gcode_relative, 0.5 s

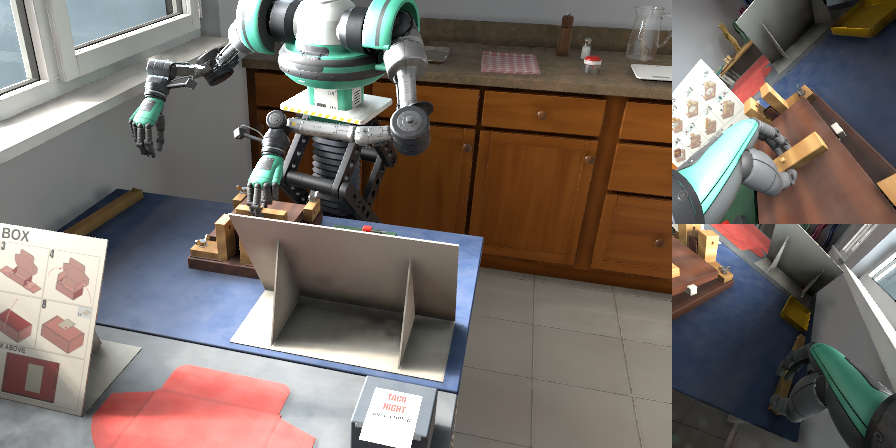R 398 -331 906, 0 0 -100, 98 20 0, 28, tips 15 25 125, 24 68 125, 6 68 125, -10 41 66, -21 39 60. L 439 58 835, 6 4 -100, -97 -24 -7, 24, tips 15 -27 125, 23 -66 126, 7 -66 126, -10 -43 56, -22 -42 51. Base. Camera 1572 940 1542, -76 -45 -46, -51 86 0

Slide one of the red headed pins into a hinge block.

T2 G91 G1 X0.0 Y0.0 Z0.0 A0.0 B0.0 C0.0 S42.0
T2 M100 (thumb) -0.1 10.7 -0.7
T2 M100 (index) 0.0 -10.2 -0.6
T2 M100 (middle) -0.1 -9.3 0.2
T2 M100 (ring) 0.4 -0.2 4.9
T2 M100 (little) -0.5 1.2 4.1
